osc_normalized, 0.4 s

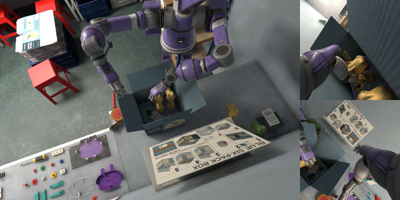R 468 -372 1315, 17 0 -99, 81 57 14, 96, tips 15 -36 106, 21 130 107, 4 130 109, -13 131 104. L 429 -171 1021, 21 6 -98, -32 95 -1, 45, tips 16 -15 125, 21 -73 125, 4 -78 125, -13 -71 122. Base. Camera 839 -136 2097, -34 -7 -94, -1 100 -8

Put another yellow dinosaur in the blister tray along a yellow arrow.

[0.000, 0.000, 0.000, 0.000, 0.000, 0.000, -1.00, 0.000, 0.000, 0.000, 0.000, 0.000, 0.000, 0.000, 0.000, 0.000, 0.000, 0.000, 0.000, -0.001, 0.003, -0.055, 0.000, -0.024, -0.033, 0.37, 0.000, 0.000, 0.000, 0.000, 0.000, 0.000, 0.000, 0.000, 0.000, 0.000, 0.000, 0.000, 0.000, 0.000, 0.000]
